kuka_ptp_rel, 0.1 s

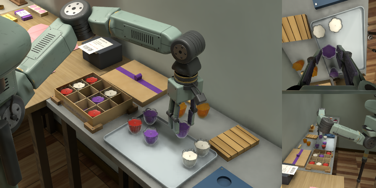R joints -1 109 85 99 71 91 24, 542 -389 98, 0 0 -100, -84 55 0, 45. Torso joints 588. Base. Camera -364 -751 877, 72 39 -58, 48 -88 0

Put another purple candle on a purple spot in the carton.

PTP_REL {A1 -3.52, A2 0.16, A3 -1.75, A4 2.49, A5 -0.59, A6 0.66, A7 2.52}
GRIP(43.4)
